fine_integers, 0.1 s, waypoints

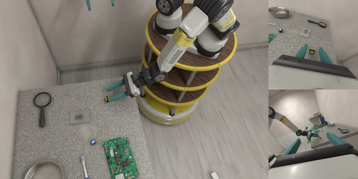R 358 -418 241, 72 69 -7, 68 -72 -13, 110. L 670 -133 52, 62 -59 -52, -69 -73 0, 49. Camera 1054 195 953, -45 -24 -86, -55 83 6
35796,-41754,24092,-18457,-6132,-16329,11000,66997,-13294,5168,22884,-9157,12851,4887

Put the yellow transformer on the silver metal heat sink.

35807,-41733,24078,-18457,-6145,-16338,11000,67525,-14103,3700,22757,-9263,12797,4887
